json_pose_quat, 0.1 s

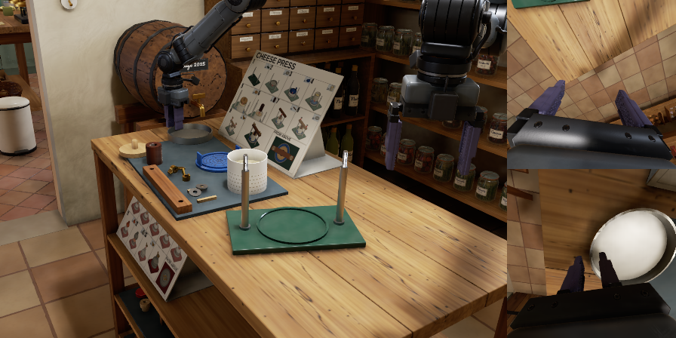R 63 -660 858, 0 0 -100, -9 100 0, 30. L 379 319 1111, 0 0 -100, -57 82 0, 94. Base. Camera 1065 595 1399, -68 -61 -40, -67 74 1
{"right": {"position": [0.063, -0.660, 0.858], "rotation": [0.000, -0.046, 0.999, 0.002], "gripper": 0.030}, "left": {"position": [0.379, 0.319, 1.111], "rotation": [0.000, 0.297, -0.955, 0.002], "gripper": 0.094}, "base": [0.000, 0.000, 0.000]}

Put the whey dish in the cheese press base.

{"right": {"position": [0.063, -0.660, 0.849], "rotation": [0.000, -0.046, 0.999, 0.001]}}
